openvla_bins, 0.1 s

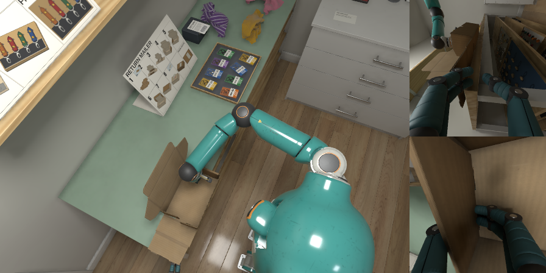R -25 165 1222, 16 13 98, -41 91 -6, 3, tips 0 -18 145, 12 2 140, -12 3 140. L -115 523 1099, 9 -93 36, 6 36 93, 15, tips 0 17 145, 12 -15 146, -12 -16 146. Base. Camera 2032, -5 -43 -90

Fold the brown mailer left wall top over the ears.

128 128 128 128 128 128 0 128 128 128 128 128 128 128 128 128 128 122 119 117 124 130 44 128 128 128 128 128 128 128 128 128 128 128 128
